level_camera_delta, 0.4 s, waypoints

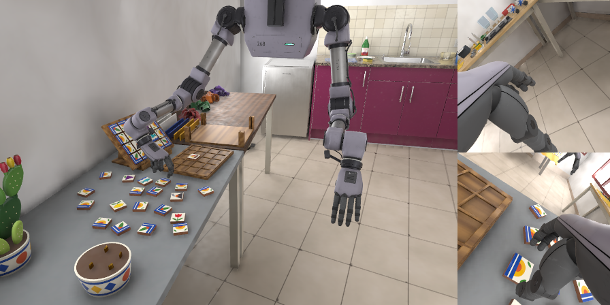R -293 620 1179, 0 100 0, 88 0 -48, 66, tips 15 6 124, 24 87 125, 5 87 125, -11 40 66, -27 38 60. L 343 593 843, 0 100 0, 39 0 92, 96, tips 15 12 123, 26 -105 124, 5 -106 125, -16 -106 122, -40 -102 103. Base. Camera 676, -1 41 91, 100 2 0

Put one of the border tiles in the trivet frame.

R499538500500500500490t500505500i500498500m500497500r500500501l500500499 B500500500
